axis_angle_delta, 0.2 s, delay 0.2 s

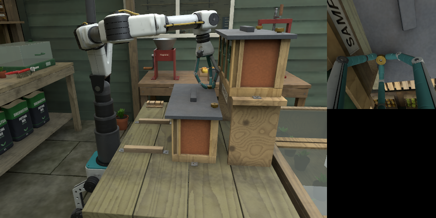R 634 -290 207, 18 4 -98, -66 75 -9, 24, tips 0 -20 200, 15 9 199, -15 9 200. Base. Camera 525 -1364 500, -10 93 -36, 100 9 -2

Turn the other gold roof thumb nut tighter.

position: 0.0 0.0 -0.2; rotation: 0.09 0.14 -0.99 0.6; gripper: 3.5; thumb: 0.0 3.4 -1.6; index: -4.1 -2.3 -2.2; middle: 4.0 -2.3 -2.3
base: 0.0 0.0 0.0
